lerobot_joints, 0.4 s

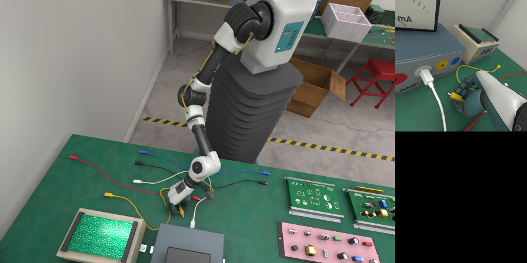R joints -8 30 82 -10 -67 107, 342 -539 17, 22 -1 -98, -5 -100 0, 17, tips 15 30 124, 23 62 126, 7 64 125, -10 41 66, -21 39 60. Torso joints 417. Base. Camera 588 -650 870, -53 32 -78, 42 90 8
{"j1.pos": -8.1, "j2.pos": 29.8, "j3.pos": 82.2, "j4.pos": -10.0, "j5.pos": -67.3, "j6.pos": 106.8, "grip.pos": 18, "thumb_x.pos": 15.1, "thumb_y.pos": 30.3, "thumb_z.pos": 124.2, "index_x.pos": 23.5, "index_y.pos": 61.5, "index_z.pos": 125.7, "middle_x.pos": 6.6, "middle_y.pos": 63.8, "middle_z.pos": 125.1, "ring_x.pos": -10.0, "ring_y.pos": 40.6, "ring_z.pos": 66.2, "little_x.pos": -21.5, "little_y.pos": 39.2, "little_z.pos": 59.6, "t1.pos": 416.7, "forward.pos": 0.0, "left.pos": 0.0, "turn_left.pos": 0.0}

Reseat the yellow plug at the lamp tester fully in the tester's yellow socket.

{"j1.pos": -8.1, "j2.pos": 29.7, "j3.pos": 82.0, "j4.pos": -9.7, "j5.pos": -67.1, "j6.pos": 106.9, "grip.pos": 8, "thumb_x.pos": 15.1, "thumb_y.pos": 33.8, "thumb_z.pos": 124.2, "index_x.pos": 23.5, "index_y.pos": 56.1, "index_z.pos": 125.6, "middle_x.pos": 6.1, "middle_y.pos": 58.5, "middle_z.pos": 125.1, "ring_x.pos": -10.1, "ring_y.pos": 40.7, "ring_z.pos": 65.9, "little_x.pos": -21.6, "little_y.pos": 39.3, "little_z.pos": 59.2, "t1.pos": 416.7, "forward.pos": 0.1, "left.pos": 0.1, "turn_left.pos": 0.0}
